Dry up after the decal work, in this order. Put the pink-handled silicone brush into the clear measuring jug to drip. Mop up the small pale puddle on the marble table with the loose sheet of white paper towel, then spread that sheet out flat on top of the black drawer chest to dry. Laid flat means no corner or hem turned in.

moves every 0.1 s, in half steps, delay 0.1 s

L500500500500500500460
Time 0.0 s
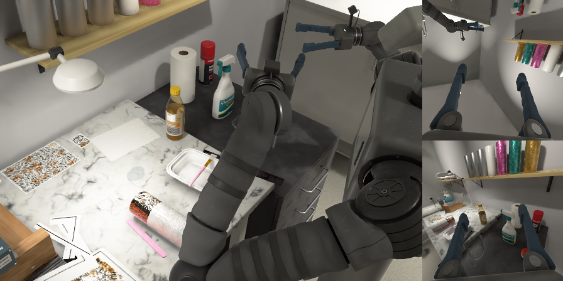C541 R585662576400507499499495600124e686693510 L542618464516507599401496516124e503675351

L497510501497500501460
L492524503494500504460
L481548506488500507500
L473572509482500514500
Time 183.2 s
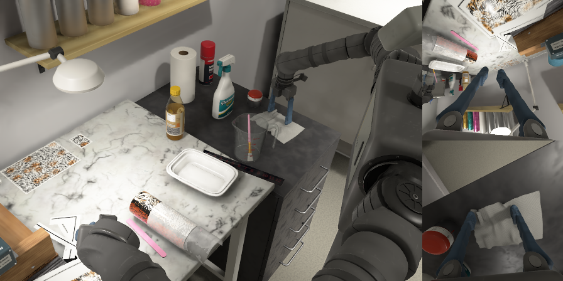C541 R588761594506600504560500420087e648654559 L450693391474571566404476489022e524630289

hold
hold
hold
hold
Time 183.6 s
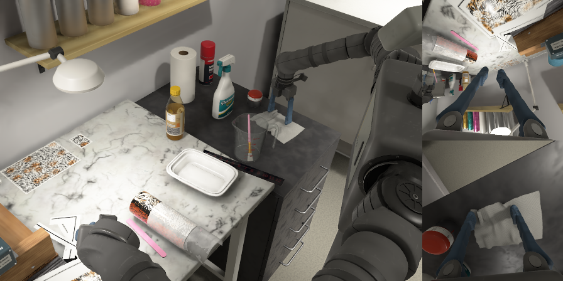C541 R588761594506600504560500420087e648654559 L450693391474571566404476489022e524630289

hold
R500504500
R500506500500500500508
R496506503
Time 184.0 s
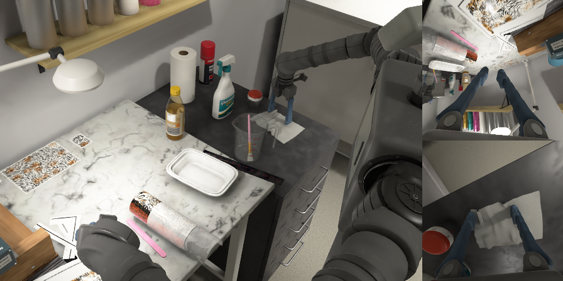C541 R588761594506600504560500420087e648654559 L450693391474571566404476489022e524630289

R496506505500500500516
R494508508
R493508510500500500525
R493506510
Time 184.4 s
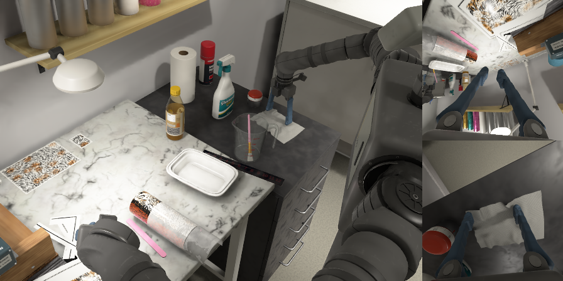C541 R587762595506600504560500420112e647655558 L450693391474571566404476489022e524630289

R493504510
hold
hold
R498504504
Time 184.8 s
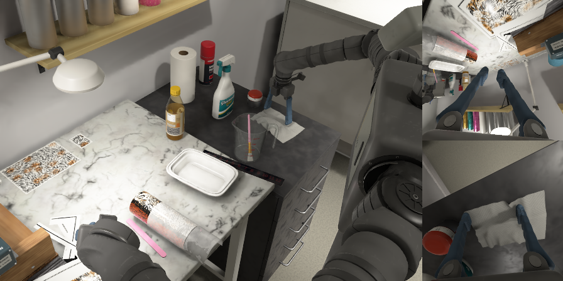C541 R586762596506600504560500420112e647656558 L450693391474571566404476489022e524630289

R498502504
R499492502
R499478502
R499454502
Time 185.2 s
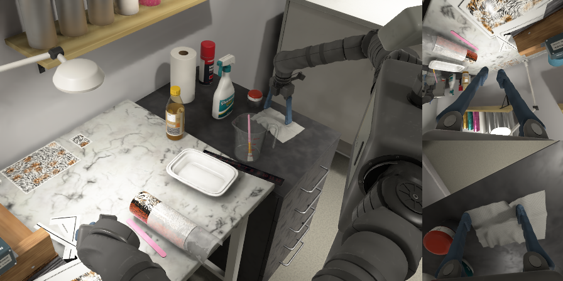C541 R586761597506600504560500420112e647656558 L450693391474571566404476489022e524630289

R498438499
R500448500
hold
R500490500
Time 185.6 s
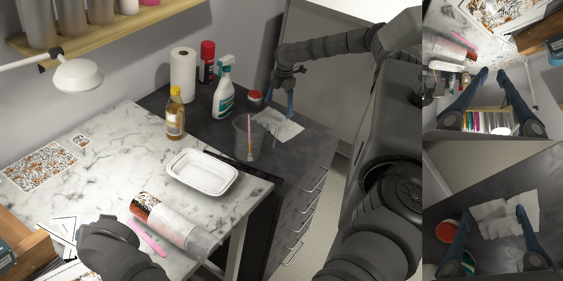C541 R586753597506600505560500420112e648651559 L450693391474571566404476489022e524630289

hold
hold
hold
R492500489500500500497
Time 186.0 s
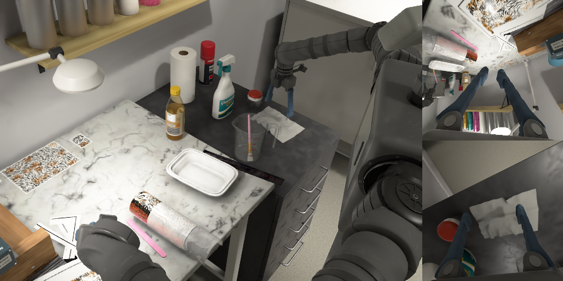C541 R586752597506600504560500420112e649650559 L450693391475571566404476489022e524630289

R480502477
R464504460500498500500
R453506446500496500500
R444508437500494500500
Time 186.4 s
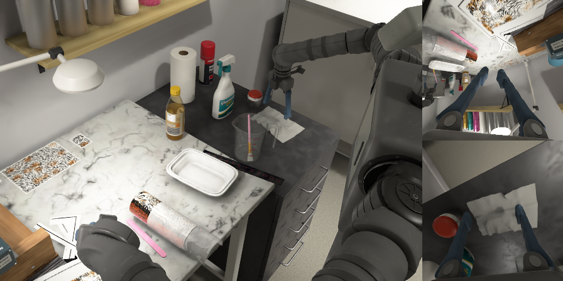C541 R581753591506600504560500420109e647652559 L450693391474571566404476489022e524630289

R443510434500494500500
R449518440500494500500
R459524451
R473528469
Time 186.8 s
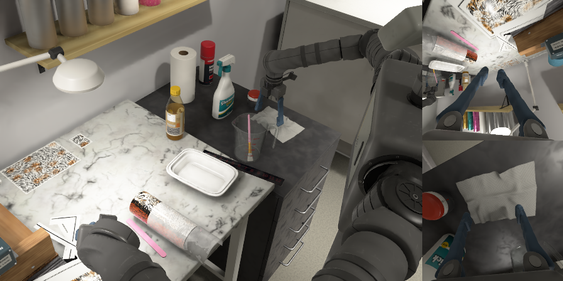C541 R573755581506600505563500422109e644658558 L450693391474571566404476489022e524630289

R486526484
R495518496
hold
hold
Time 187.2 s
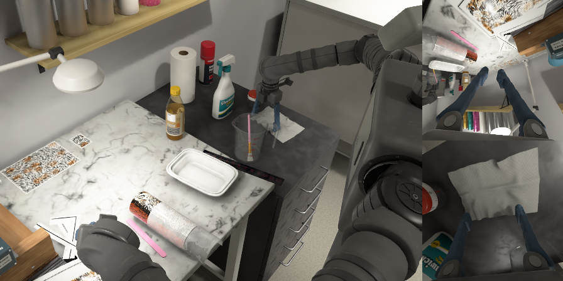C541 R571759579506600505563500423109e642661558 L450693391474571566404476489022e524630289

hold
hold
R500502500
R500508500
